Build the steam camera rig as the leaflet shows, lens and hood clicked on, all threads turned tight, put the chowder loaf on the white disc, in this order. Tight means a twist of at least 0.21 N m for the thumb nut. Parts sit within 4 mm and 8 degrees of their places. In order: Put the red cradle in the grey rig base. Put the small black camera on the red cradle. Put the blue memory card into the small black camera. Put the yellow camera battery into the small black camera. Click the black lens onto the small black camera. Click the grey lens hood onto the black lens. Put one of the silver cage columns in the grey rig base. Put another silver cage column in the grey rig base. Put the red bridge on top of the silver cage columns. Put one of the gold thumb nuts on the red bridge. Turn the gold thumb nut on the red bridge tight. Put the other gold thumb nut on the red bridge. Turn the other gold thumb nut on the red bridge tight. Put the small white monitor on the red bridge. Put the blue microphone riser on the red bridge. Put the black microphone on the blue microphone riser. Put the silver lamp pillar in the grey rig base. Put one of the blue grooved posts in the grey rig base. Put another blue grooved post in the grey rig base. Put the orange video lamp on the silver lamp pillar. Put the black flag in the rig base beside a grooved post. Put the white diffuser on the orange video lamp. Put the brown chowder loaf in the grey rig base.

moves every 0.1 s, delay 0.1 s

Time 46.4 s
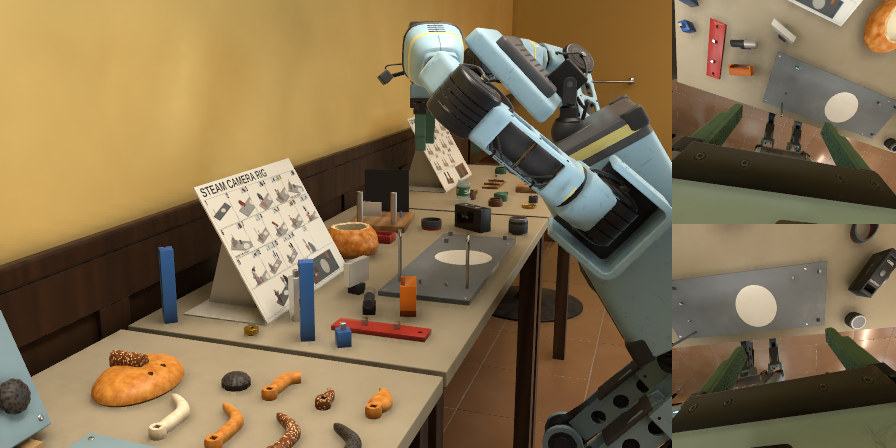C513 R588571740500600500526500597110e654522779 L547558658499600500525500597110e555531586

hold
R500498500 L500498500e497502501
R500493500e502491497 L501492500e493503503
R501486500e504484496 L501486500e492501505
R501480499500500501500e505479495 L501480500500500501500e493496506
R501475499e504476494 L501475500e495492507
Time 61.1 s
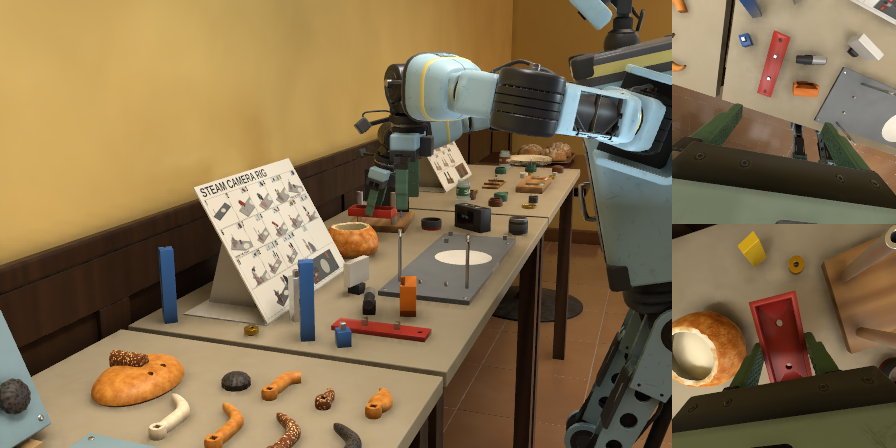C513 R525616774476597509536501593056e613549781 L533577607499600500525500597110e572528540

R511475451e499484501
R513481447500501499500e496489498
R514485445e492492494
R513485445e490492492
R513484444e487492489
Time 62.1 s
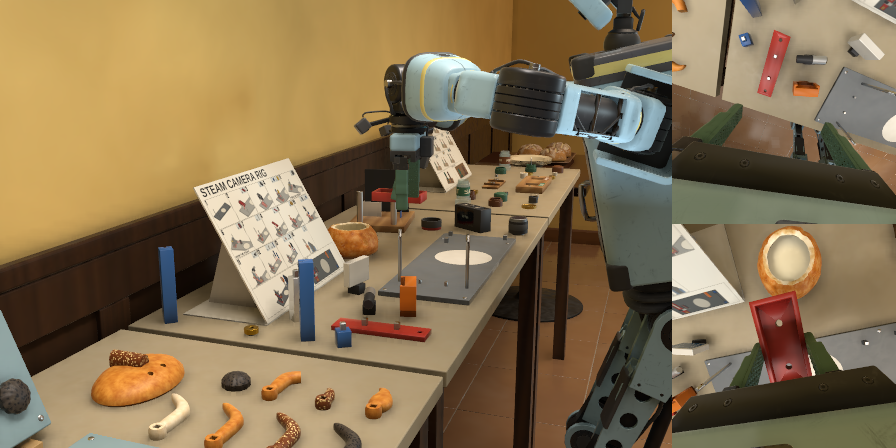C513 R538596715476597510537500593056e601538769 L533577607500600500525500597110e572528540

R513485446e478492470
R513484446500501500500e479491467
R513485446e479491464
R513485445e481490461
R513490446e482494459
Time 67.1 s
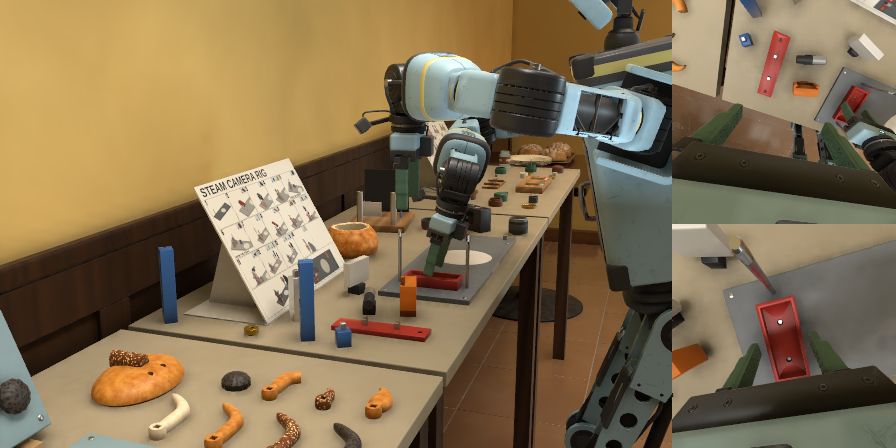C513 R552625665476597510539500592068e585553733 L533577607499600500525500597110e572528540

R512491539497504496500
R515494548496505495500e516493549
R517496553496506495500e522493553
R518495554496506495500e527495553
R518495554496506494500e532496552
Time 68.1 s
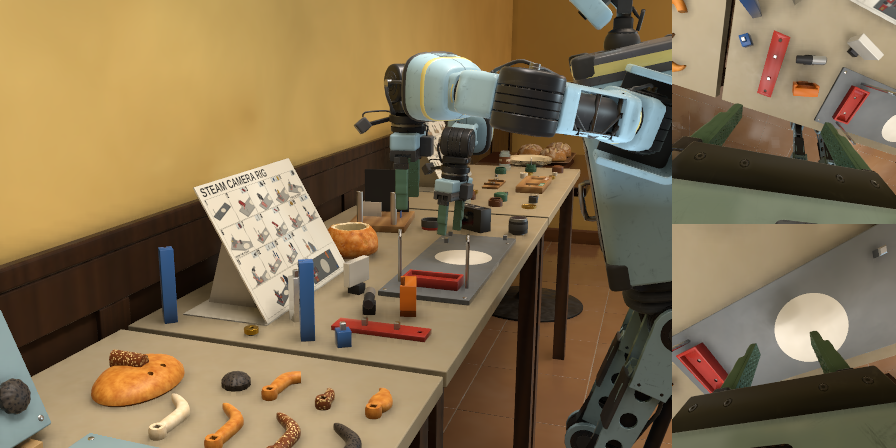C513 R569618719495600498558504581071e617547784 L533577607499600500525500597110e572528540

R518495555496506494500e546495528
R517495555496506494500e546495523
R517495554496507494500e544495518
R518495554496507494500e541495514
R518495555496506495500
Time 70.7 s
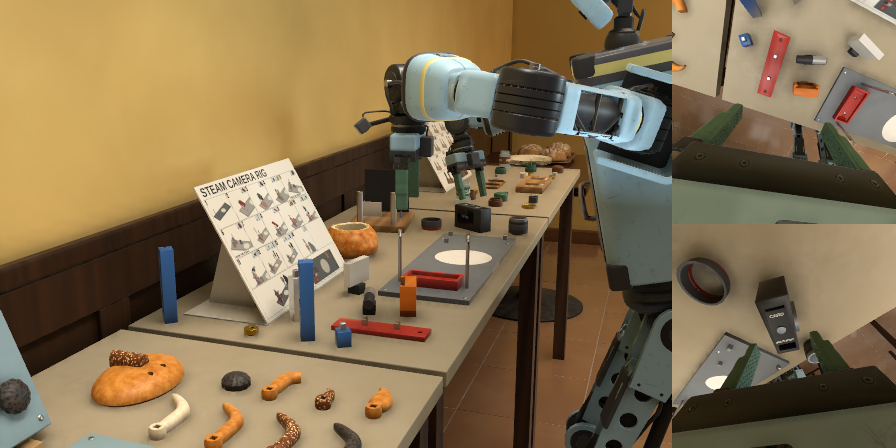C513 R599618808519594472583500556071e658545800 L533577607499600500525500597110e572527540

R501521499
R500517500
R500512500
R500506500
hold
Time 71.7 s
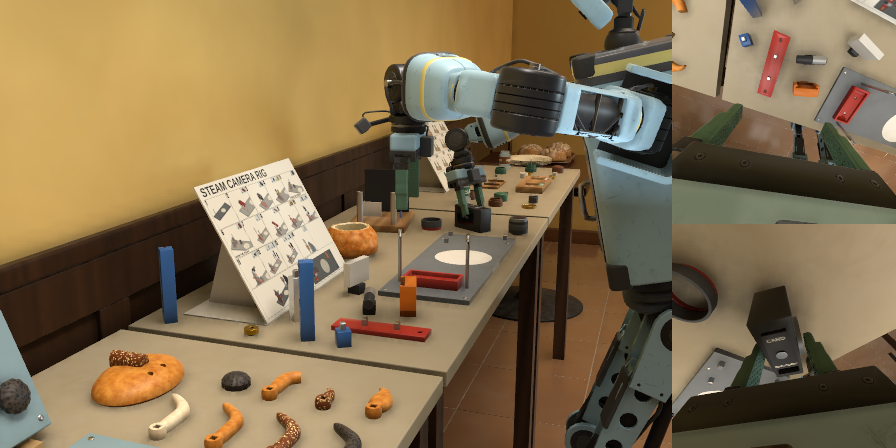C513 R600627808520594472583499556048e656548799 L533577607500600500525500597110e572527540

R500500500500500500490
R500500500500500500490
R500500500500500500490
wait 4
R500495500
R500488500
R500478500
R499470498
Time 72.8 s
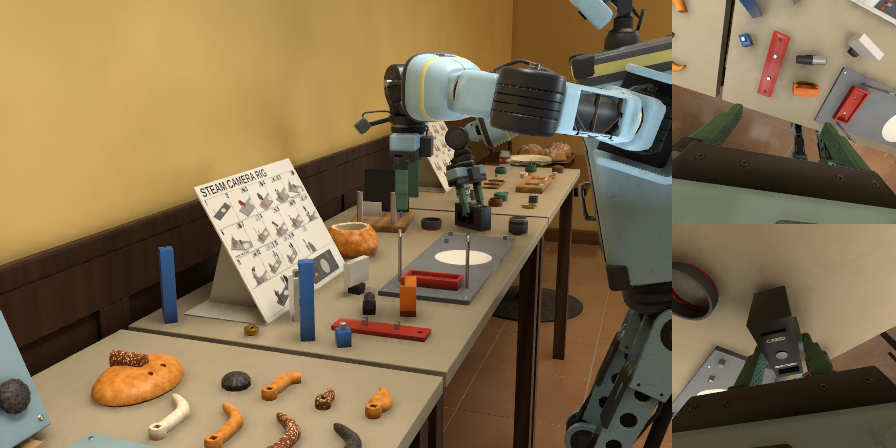C513 R600625808520594472583499556048e657547799 L533577607500600500525500597110e572527540

R496471489500498500500
R493477477500497500500
R488482463500495500500
R484484452499494500500e491494500
R483485446499494500500e486494499
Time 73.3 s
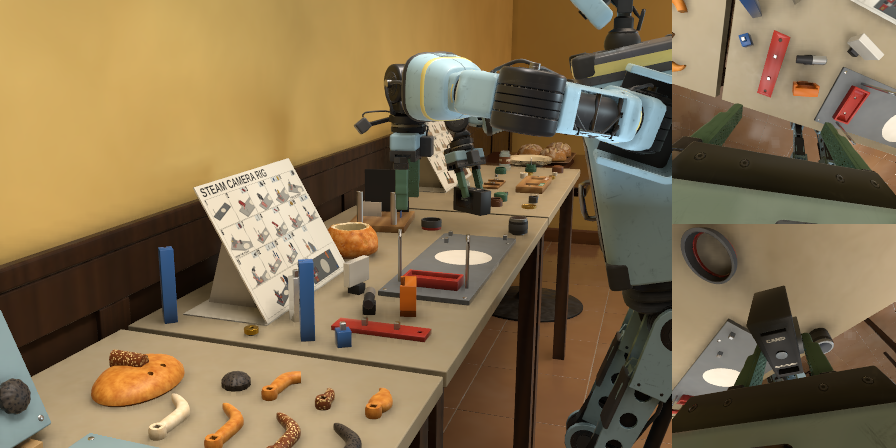C513 R596612798521594473581499559048e659544800 L533577607500600500525500597110e572527540

R483485446500494500500e482496498
R482484445500494501500e478496497
R483487445499494500500e472497495
R482485445499493500500e469497493
R482484446499493500500e466496491
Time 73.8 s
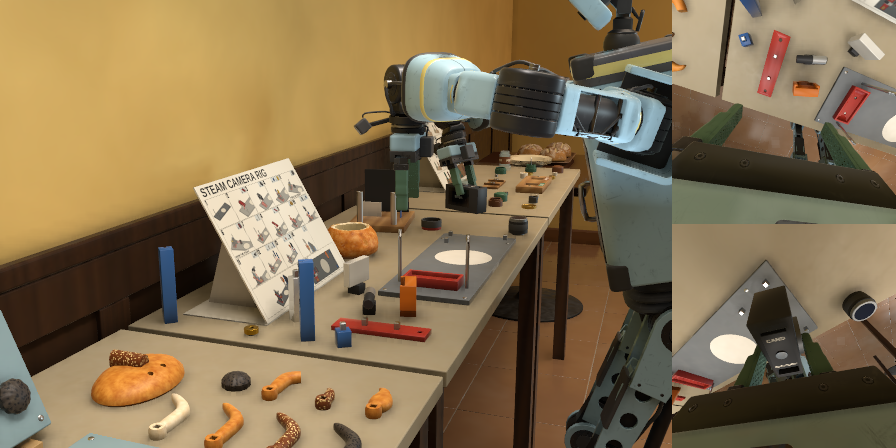C513 R586604765524594476572499569048e644541797 L533577607499600500525500597110e572527540

R483486445499494500500e463496489
R483486445500494500500e461495485
R482485446500494500500e459494482
R482485446499494500500e459493478
R483487445499493500500e458495475 L500502500500500499500
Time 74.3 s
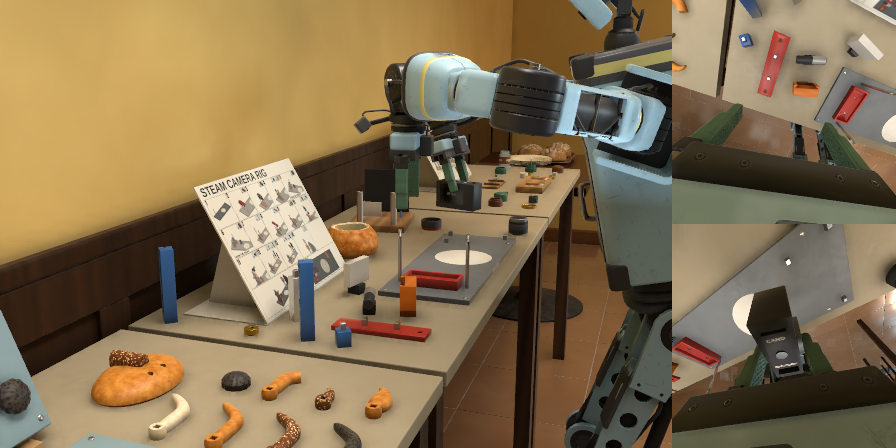C513 R576596735527594479563499577048e622539788 L533577607500600500525500597110e572528540

R482483445500493501500e459492470
R482486446500494500500e459493467
R482484445499494500500e461492463
R483486446499494500500e463494460
R482484446500493501500e466492456
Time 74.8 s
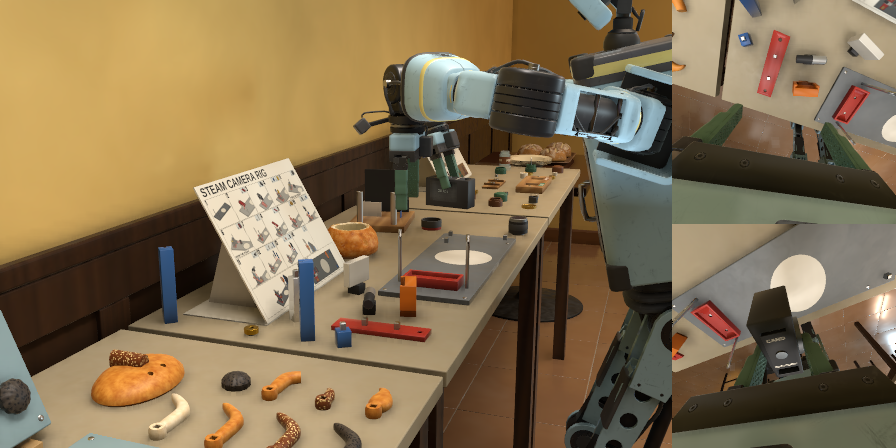C513 R567590708529594482554499584048e604536773 L533578607500600500525500597110e571528540

R482486446500493501500e469493453
R482487445500494501500e472493450
R482491446499494500500e476495448
R484499450499494500500
R487516460500496501500
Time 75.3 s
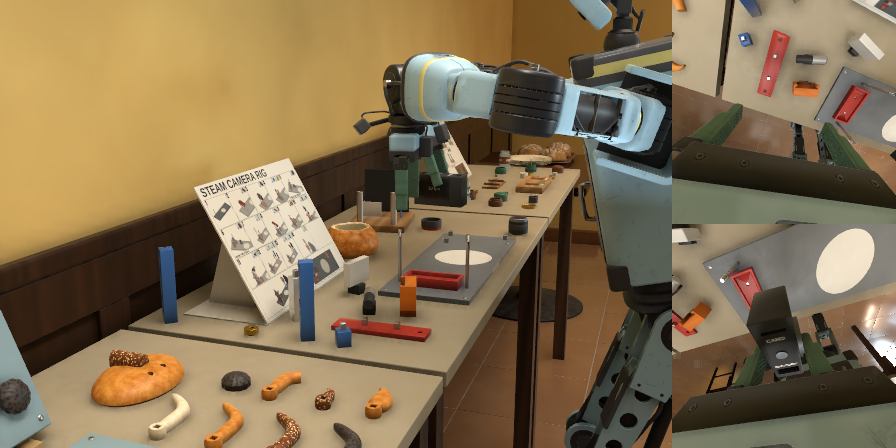C513 R556582675531594485542500591048e586532740 L533577607500600500525500597110e572528540

R490535472500497500500
R494547486 L500500500
R497552496e498527494
R499548501e500523499
R500538501e501519499
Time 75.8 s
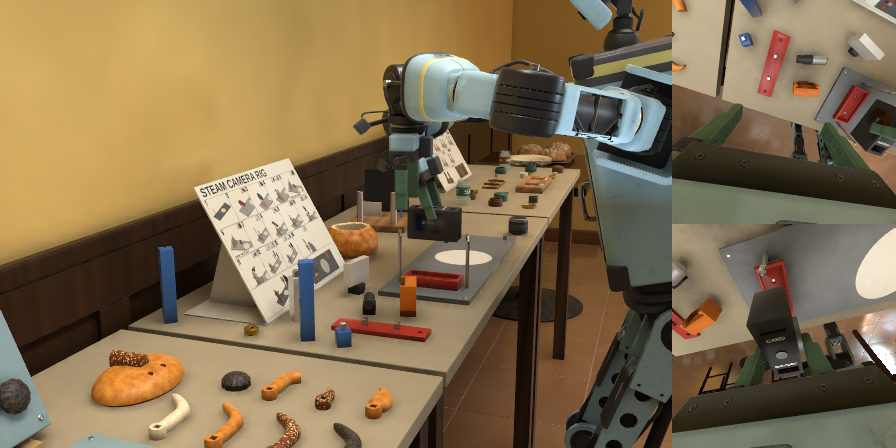C513 R553604664532594487539500592048e583545731 L533577607500600500525500597110e571528540

R500525500e502513499
R500515500e501508499
R500506501e501503500
R500502501
hold
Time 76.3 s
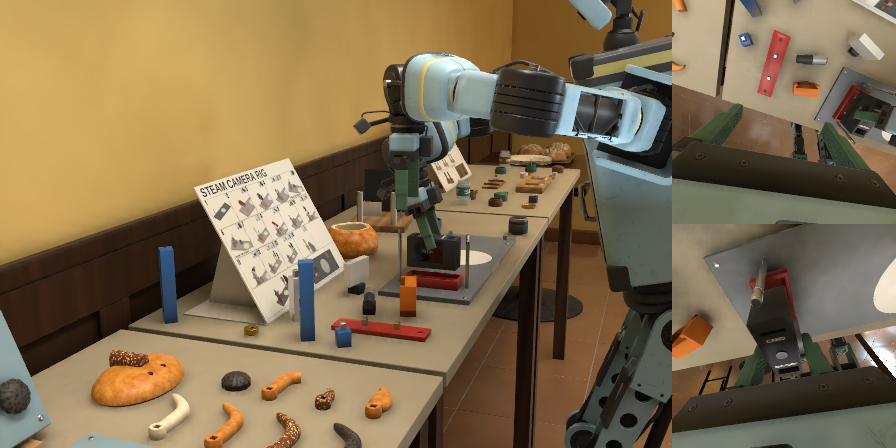C513 R553614664532594487539500592048e584549730 L533577607500600500525500597110e572528540

hold
hold
hold
hold
R500502500
R500506500
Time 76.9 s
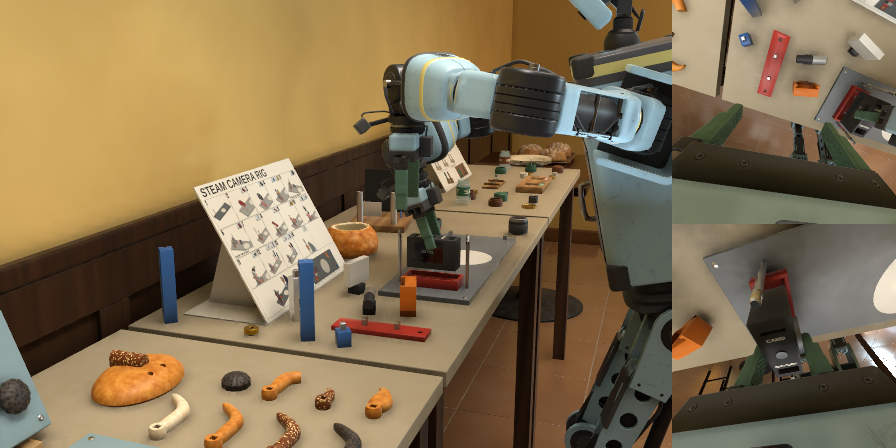C513 R553615664531594487539500592048e584549730 L533577607500600500525500597110e572528540

R500508499
R499507499
R499507500
R500507500
R500506500
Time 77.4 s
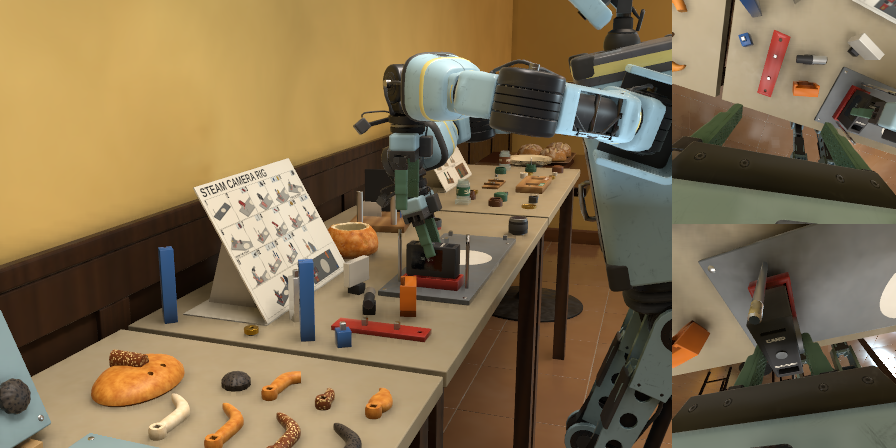C513 R553620664532594487539500592048e584552729 L533577607500600500525500597110e572528540

R500505500
R500504500
R500503500
hold
hold
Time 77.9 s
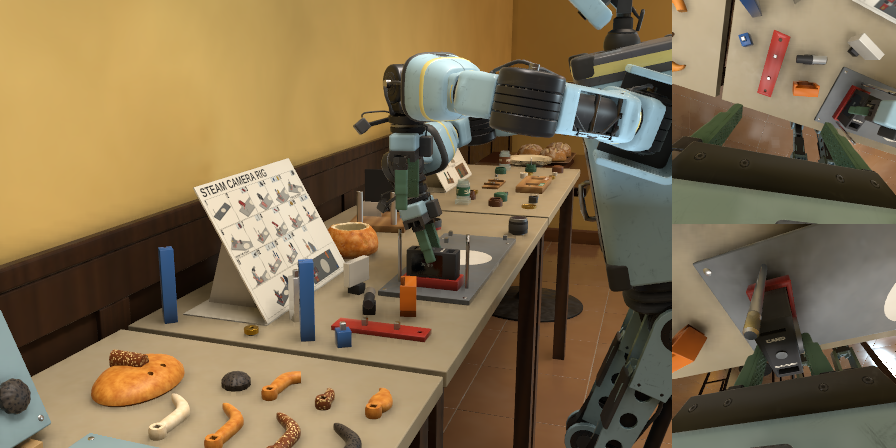C513 R553622664531594487538500592048e584553729 L533577607500600500525500597110e572528540

hold
R500500500500500500512
hold
hold
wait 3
R500495500
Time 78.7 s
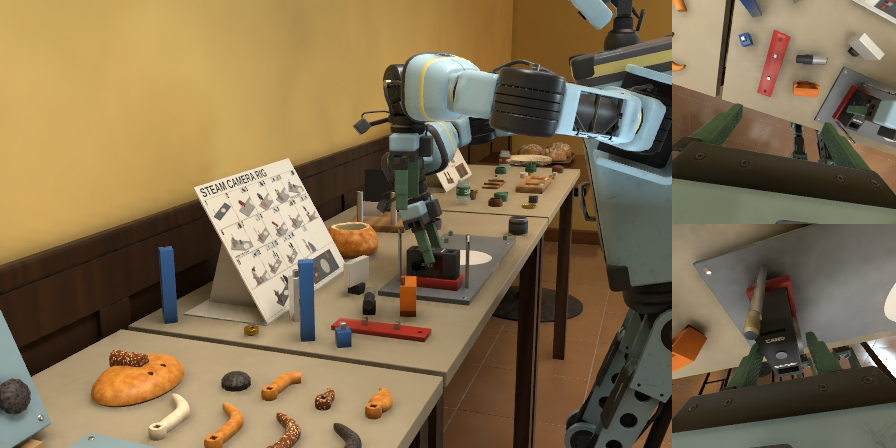C513 R553622664531594487538500592060e584553729 L533577607500600500525500597110e572528540

R500488500
R500479500
R501474502
R503476509500500501500e501483513
R505481518500500502500e503484521
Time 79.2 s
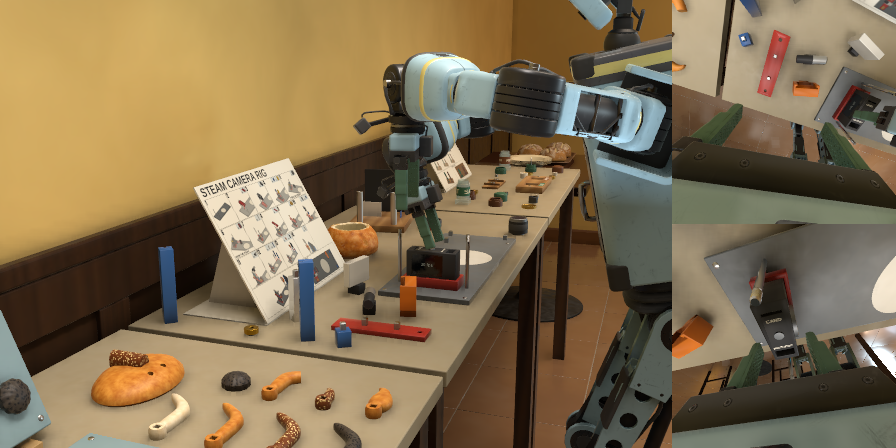C513 R553611666531594487539500592060e584547732 L533577607500600500525500597110e572528540

R507489532501500503500e507488533
R510496544502500503500e512492543
R513499552502500504500e518493549
R514498556502500505500e523492550
R514499557502500505500e527493548
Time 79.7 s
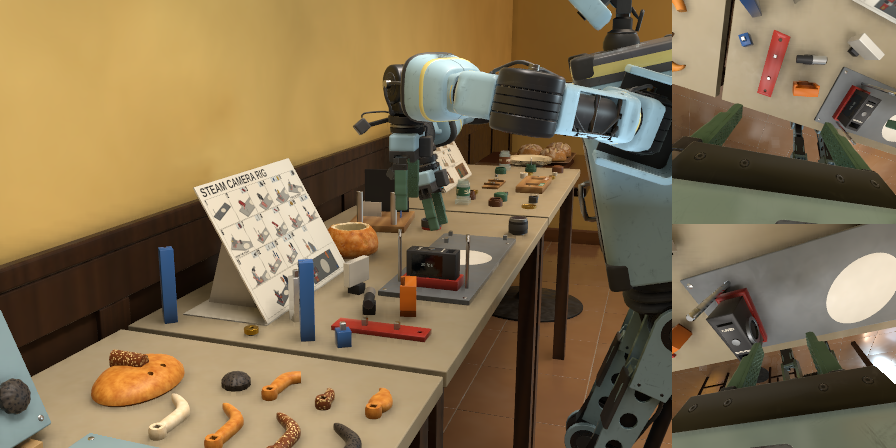C513 R559608690523597490539501592060e592542756 L533577607500600500525500597110e572528540

R514500556502500504500e529494545
R513499556502500504500e532494543 L500500500
R513499557503500505500e535495540
R513498557503500505500e539495537
R514499556502500505500e541496534
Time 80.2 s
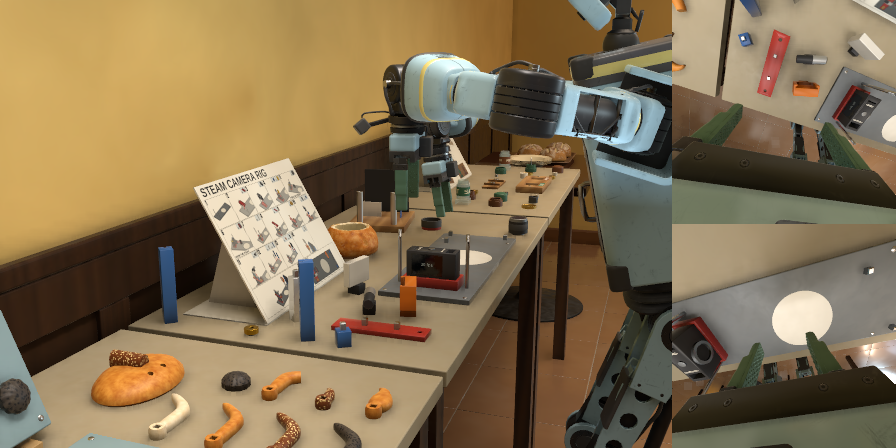C513 R565607718515599493539501592060e606540775 L533577607500600500525500597110e571528540

R514500556502500504500e542497530
R514500556503500504500e543499527
R512497556503500505500e545498524
R513499556502500505500e545500521
R513499554502500505500e543501516
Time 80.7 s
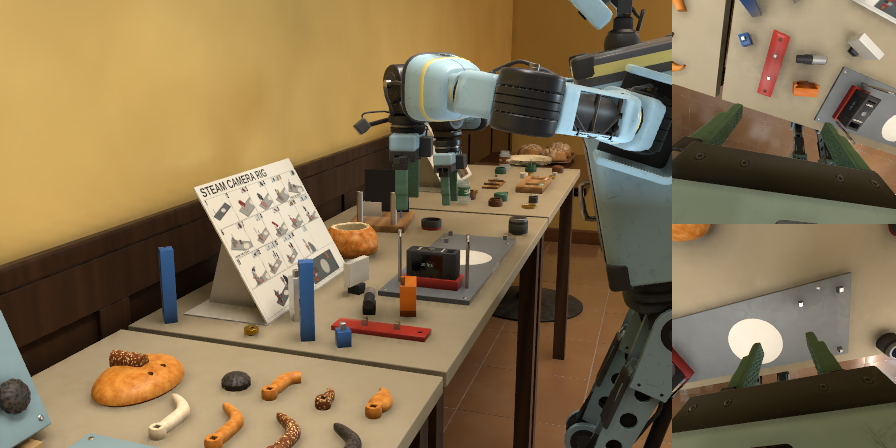C513 R574607752505600497539501592060e635538794 L533577607500600500525500597110e572528540

R512502549502500504500e538502512
R508508537502500503500
R505517524
R502516512501500501500
R501513504
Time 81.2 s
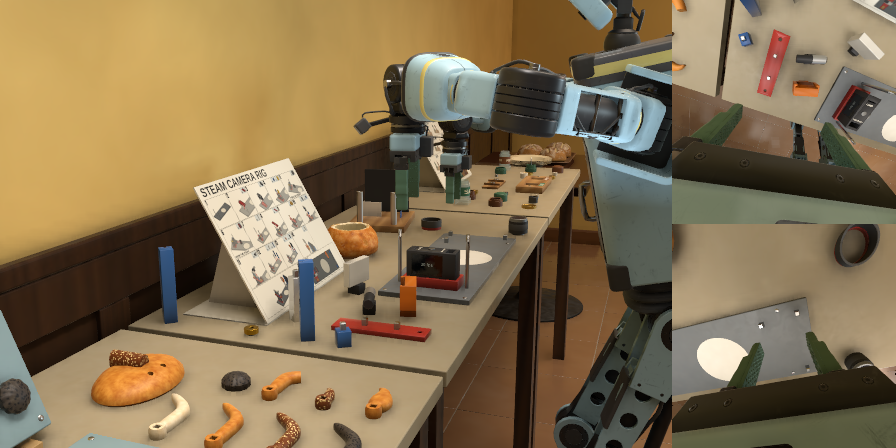C513 R578612770500600499538501592060e648541798 L533577607500600500525500597110e572528540

R500507500
hold
hold
B501499501
B509495511
B521489527
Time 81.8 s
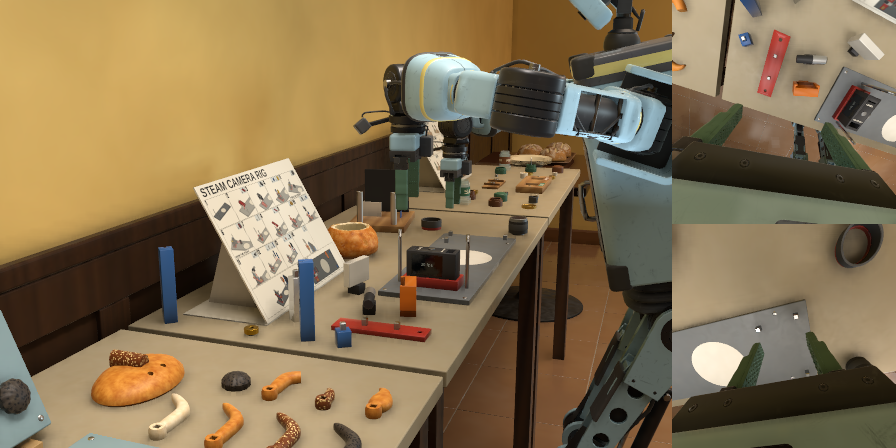C513 R577614770500600500538501593060e647541798 L533577607500600500524500597110e572528540

B532484541
B534482543
B527486533
B512493515
hold
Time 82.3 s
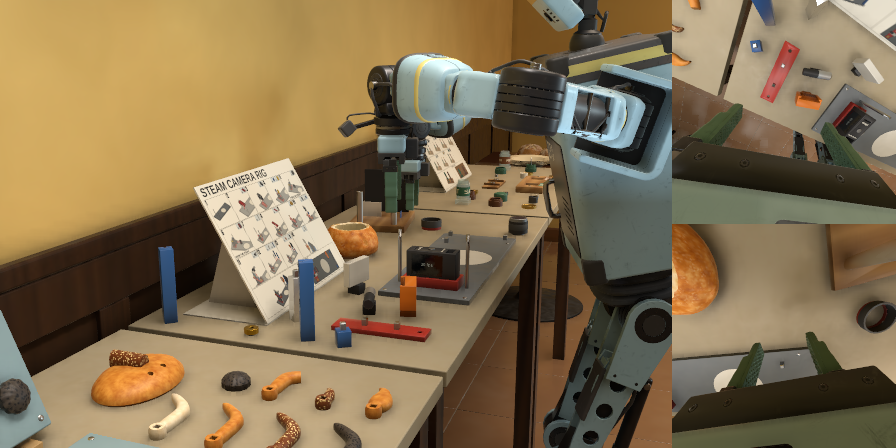C513 R549615771501600499526501597060e617541807 L526578603501600500511500599110e574528541

hold
hold
hold
hold
hold
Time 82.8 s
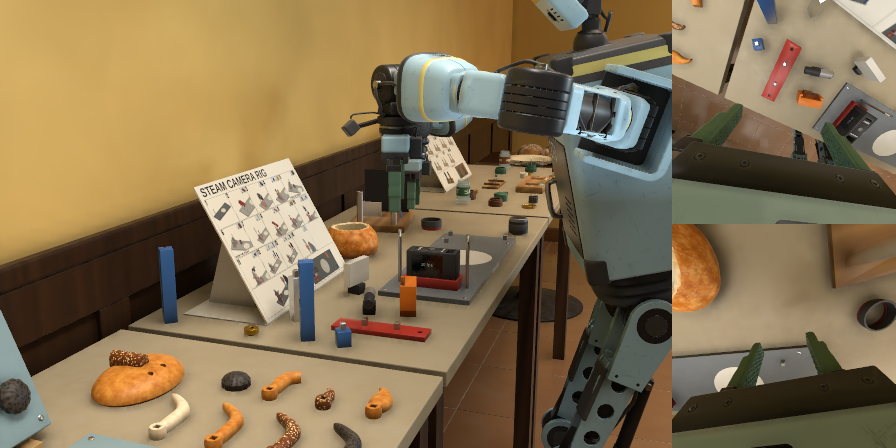C513 R551614770500600499526501597060e616541807 L527577603500600500512500599110e575528541

hold
hold
hold
R499499505500504500464
R500497511500508500500
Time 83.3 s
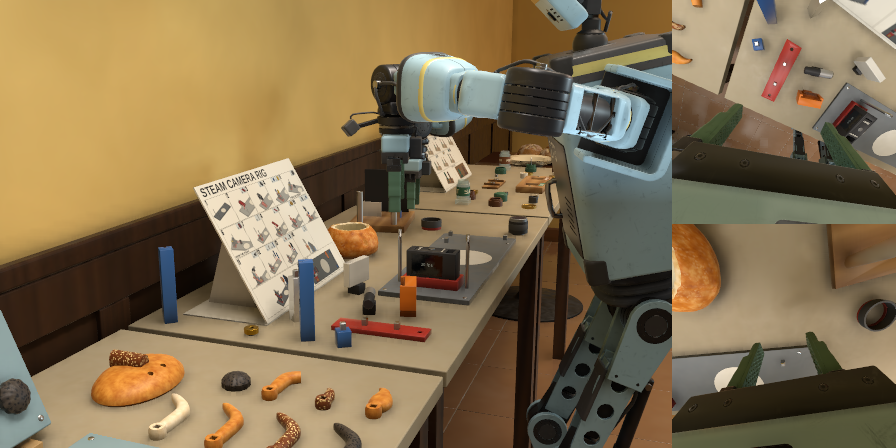C513 R551614770500600499528501596058e616541807 L528577602500600500512500599110e575528541

R499493520500515500500
R498491529500522500500
R498489537500528500500
R498488542500531500500
R498488543500532500500
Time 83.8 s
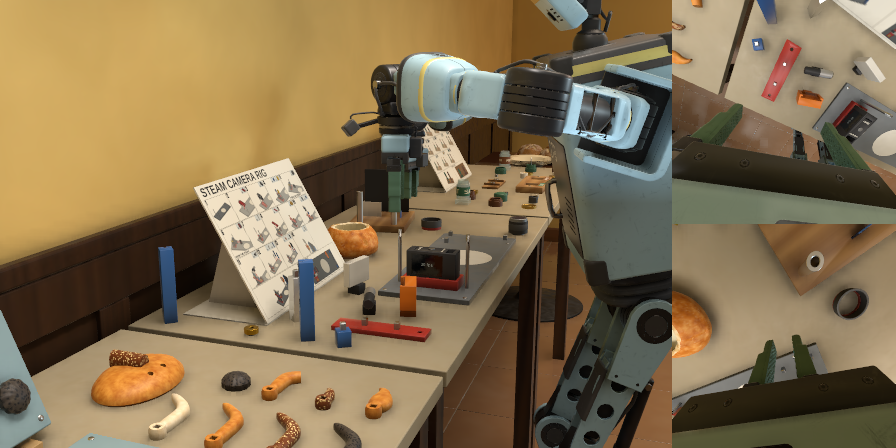C513 R550609787500600500566500575024e623540809 L528577602500600500512500599110e575528541

R498487543500532500500
R498487543500532499500
R497487543500532499500e502494500
R497488543500532500500
R497490543500532500500
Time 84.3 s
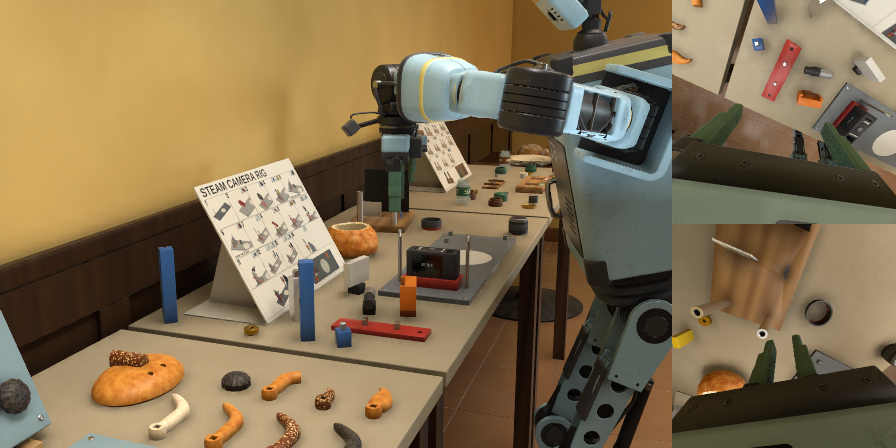C513 R549602809500600499596500529024e625539810 L528577602500600500512500599110e575528541

R498499541500531500500
R498509538500529500500
R498525529501522500500
R499539518501513500500
R499541508500506500500
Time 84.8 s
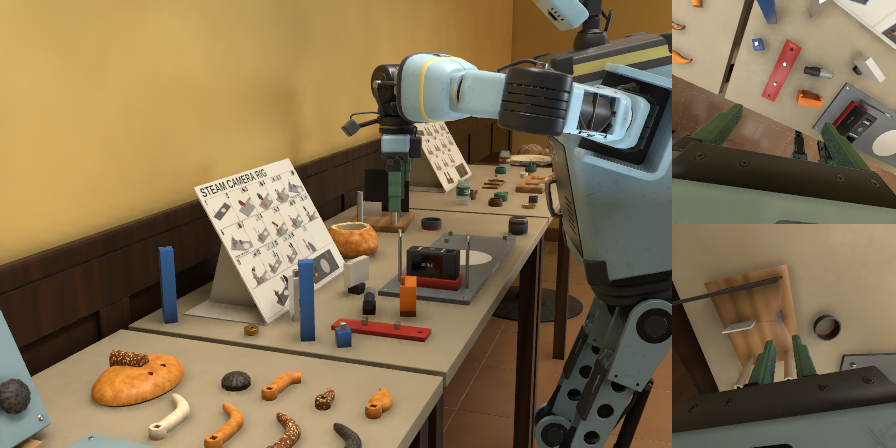C513 R548608828500600500598500479024e622540809 L528577602500600500512500599110e575527541

R499536502e492509498
R499525500e495504498
R500515499
hold
R501503500
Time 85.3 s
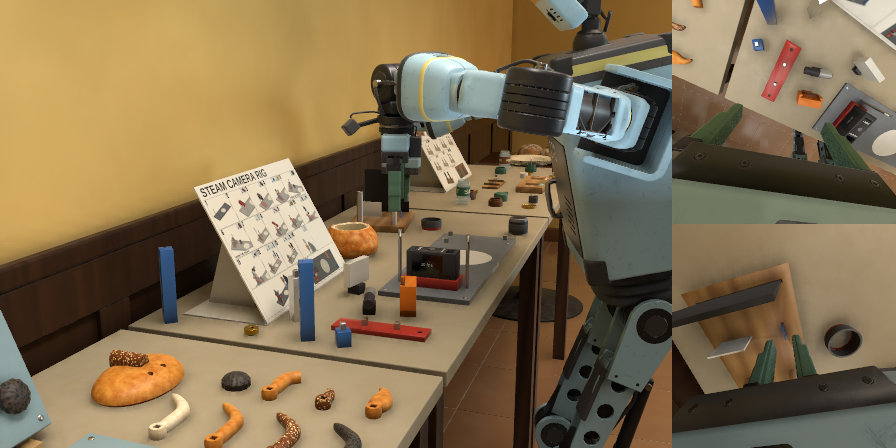C513 R548622829500600500597500476024e618545808 L528577602500600500512500599110e575528541

hold
R500500500
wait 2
R500504500
R500509500501499500500
R500516500
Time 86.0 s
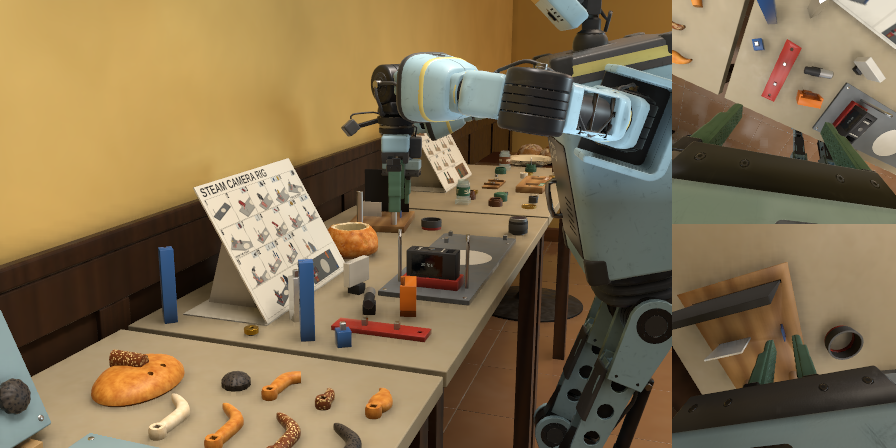C513 R548624829500600500597500476024e618545808 L528577602500600500512500599110e575528541

R500519500500499500500
R500517500500499500500
R500511500
R500505500
hold
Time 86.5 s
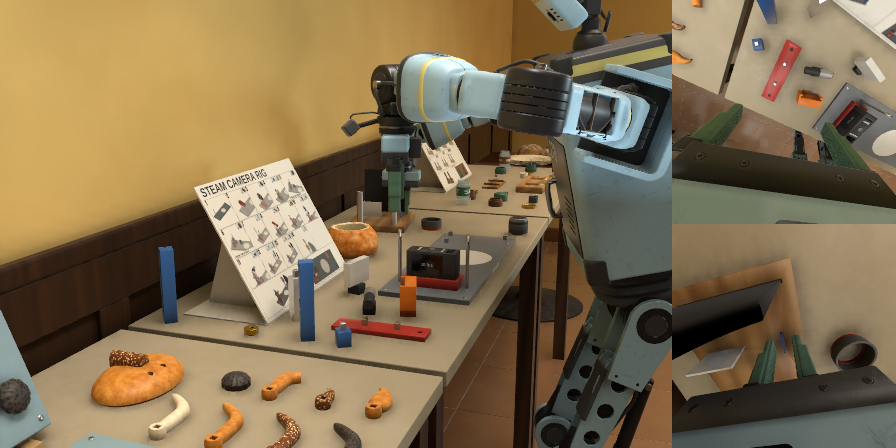C513 R548631829500600501597500478024e616548807 L528577602500600500512500599110e575528541

R500501500
R500501500500500500494
R500500500
R500499500500500500494
R500499500500500500494
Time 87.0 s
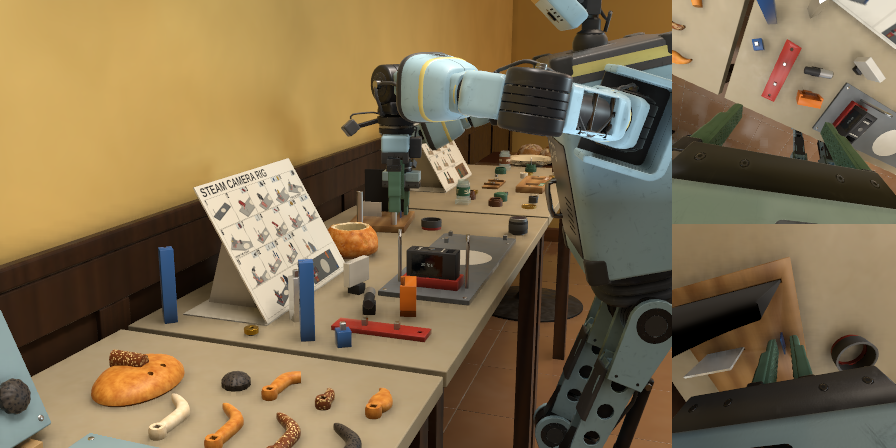C513 R548632829500600501597500478018e616548807 L528577602500600500512500599110e575528541

R500500500
R500500500500500500495
hold
R500500500500500500497
hold
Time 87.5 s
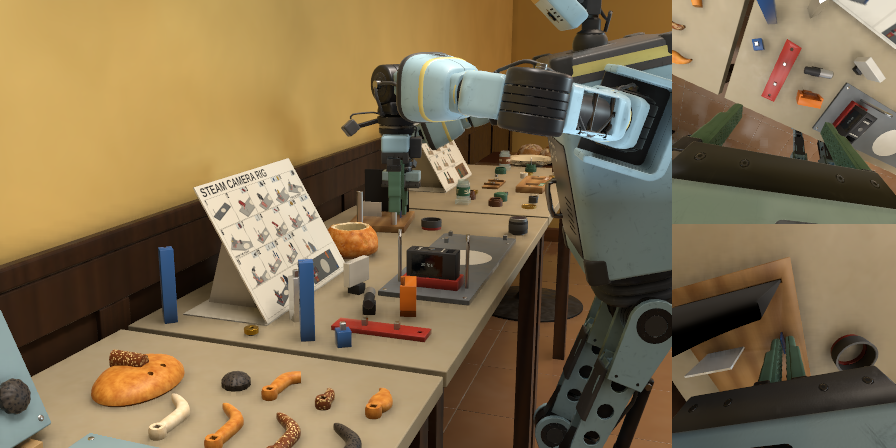C513 R548632829500600501597500478002e616548807 L528577602500600500512500599110e575528541

R501500500500500500497
hold
hold
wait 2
R501495500
R501489500
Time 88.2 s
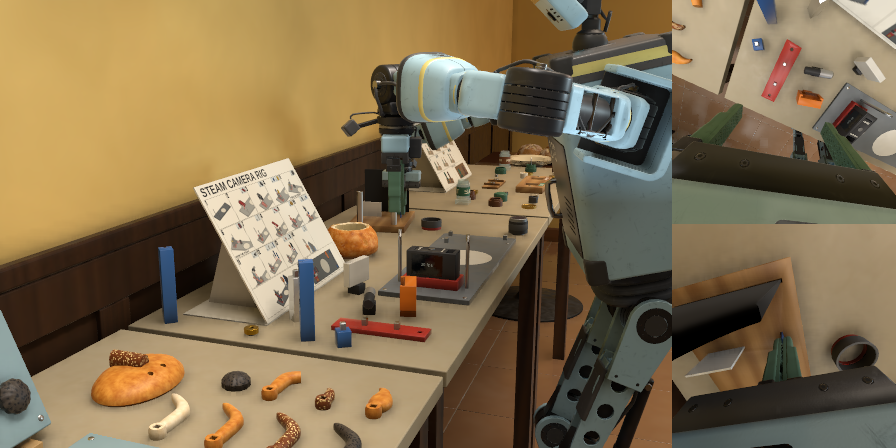C513 R548631829500600501597500478001e616548807 L528577602500600500512500599110e575528541

R500478500
R500468500
R500457500
R500451497500498500500
R499453486500492500500e509483503
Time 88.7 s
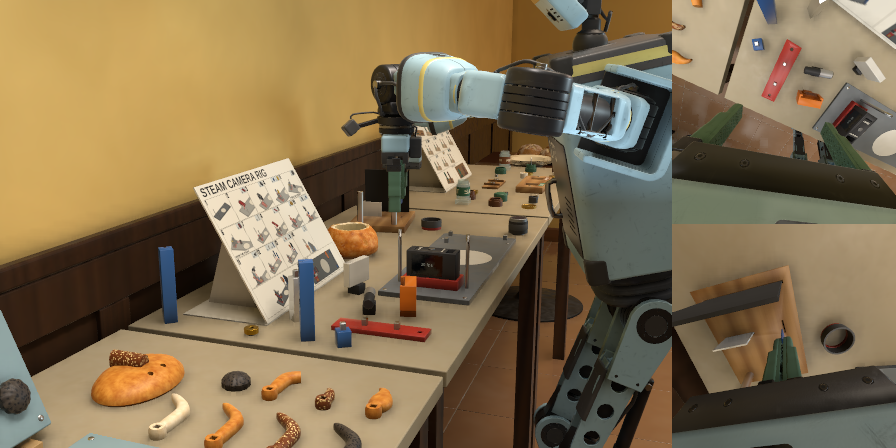C513 R548615829500600501597500478001e620544808 L528577602500600500512500599110e575528541

R499459472500485499500
R499472456501477499500
R499484446501471500500
R499492442500469500500
R498495440499469499500
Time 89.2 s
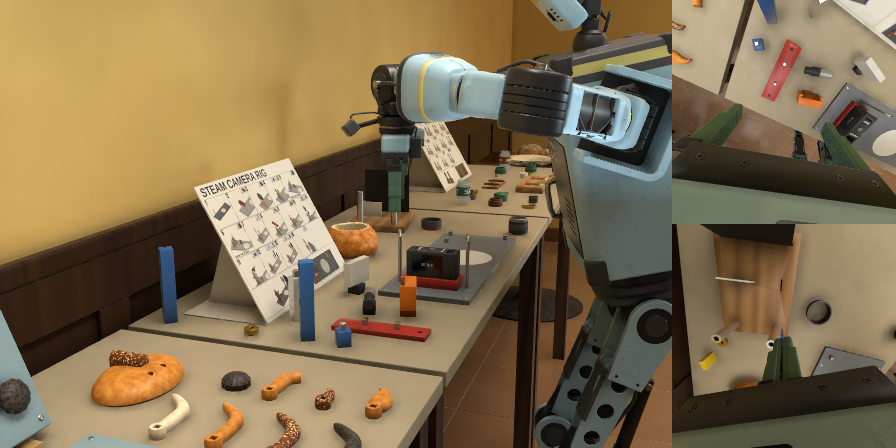C513 R547598805499600501597500523001e624538809 L528577602500600500512500599110e575528541

R498496440499468499500e487495496
R498496440500468499500
R498496440500468500500
R499498440499469499500
R498496440499469500500e472494489
